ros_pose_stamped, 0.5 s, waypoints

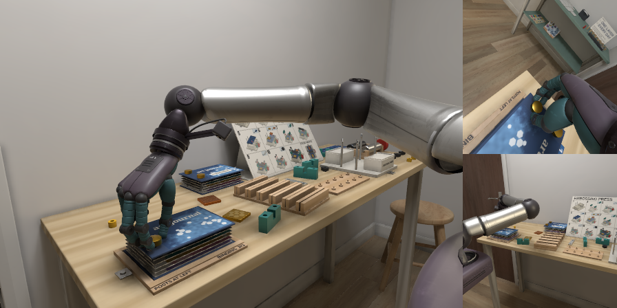R 500 218 67, 0 0 -100, -25 97 0, 21, tips 15 29 124, 24 66 126, 6 66 125, -10 40 66, -21 39 59. Base. Camera 83 433 298, 71 -67 -21, -69 -72 -3
pose: {position: {x: 0.5001, y: 0.2175, z: 0.0666}, orientation: {x: 0.124, y: -0.992, z: -0.001, w: 0.002}}
gripper: {position: 0.0213}
thumb: {thumb_x: 0.0147, thumb_y: 0.0294, thumb_z: 0.1244}
index: {index_x: 0.0239, index_y: 0.0655, index_z: 0.1258}
middle: {middle_x: 0.0065, middle_y: 0.0658, middle_z: 0.1251}
ring: {ring_x: -0.0098, ring_y: 0.0402, ring_z: 0.0657}
little: {little_x: -0.0211, little_y: 0.0390, little_z: 0.0593}
base: {forward: 0.0000, left: 0.0000, turn_left: 0.000}

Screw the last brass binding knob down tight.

pose: {position: {x: 0.4989, y: 0.2174, z: 0.0664}, orientation: {x: -0.159, y: -0.987, z: 0.002, w: 0.002}}
gripper: {position: 0.0030}
thumb: {thumb_x: 0.0156, thumb_y: 0.0395, thumb_z: 0.1215}
index: {index_x: 0.0229, index_y: 0.0577, index_z: 0.1236}
middle: {middle_x: 0.0055, middle_y: 0.0603, middle_z: 0.1230}
ring: {ring_x: -0.0098, ring_y: 0.0402, ring_z: 0.0632}
little: {little_x: -0.0211, little_y: 0.0390, little_z: 0.0573}
base: {forward: 0.0001, left: -0.0001, turn_left: 0.000}
